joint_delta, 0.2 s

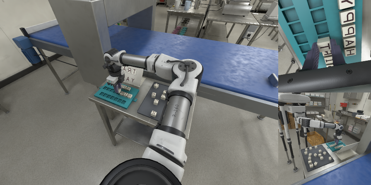R joints 30 102 -99 92 -78 81 -6, 772 149 49, 0 0 -100, 91 -41 0, 25. Torso joints 607. Base. Head 2 46. Camera 250 2 560, 70 2 -72, 3 -100 0

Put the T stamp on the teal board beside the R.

R499493493499493493500475 B500500500
